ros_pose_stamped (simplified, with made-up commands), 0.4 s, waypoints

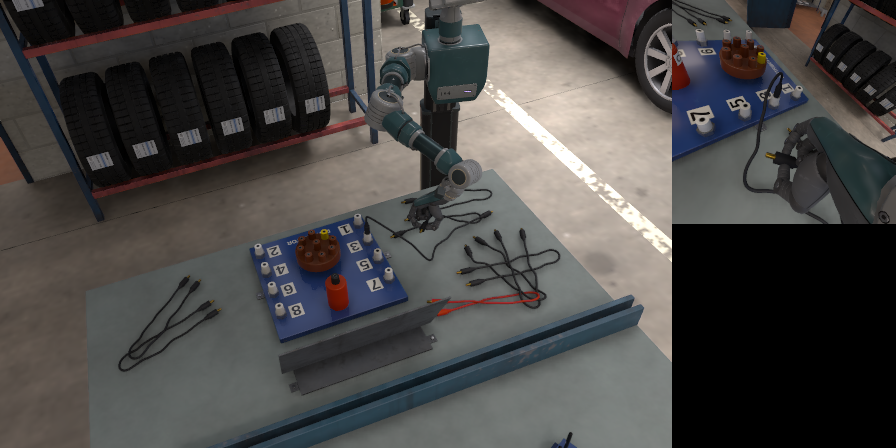R 639 -171 80, 29 -10 -95, -62 -77 -11, 2, tips 16 35 106, 20 60 107, 6 45 63, -10 43 56, -22 42 51. Base. Camera 1876 -368 1283, -73 -3 -68, 4 100 -9
pose: {position: {x: 0.6386, y: -0.1707, z: 0.0795}, orientation: {x: -0.929, y: 0.337, z: -0.155, w: 0.004}}
gripper: {position: 0.0025}
thumb: {thumb_x: 0.0161, thumb_y: 0.0350, thumb_z: 0.1056}
index: {index_x: 0.0202, index_y: 0.0597, index_z: 0.1071}
middle: {middle_x: 0.0063, middle_y: 0.0453, middle_z: 0.0630}
ring: {ring_x: -0.0101, ring_y: 0.0434, ring_z: 0.0557}
little: {little_x: -0.0220, little_y: 0.0419, little_z: 0.0509}
base: {forward: 0.0000, left: 0.0000, turn_left: 0.000}

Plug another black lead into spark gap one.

pose: {position: {x: 0.5830, y: -0.1510, z: 0.1124}, orientation: {x: -0.861, y: 0.475, z: -0.078, w: 0.163}}
gripper: {position: 0.0000}
thumb: {thumb_x: 0.0192, thumb_y: 0.0512, thumb_z: 0.0968}
index: {index_x: 0.0212, index_y: 0.0447, index_z: 0.0980}
middle: {middle_x: 0.0063, middle_y: 0.0454, middle_z: 0.0630}
ring: {ring_x: -0.0102, ring_y: 0.0437, ring_z: 0.0555}
little: {little_x: -0.0215, little_y: 0.0415, little_z: 0.0513}
base: {forward: -0.0001, left: -0.0001, turn_left: 0.000}
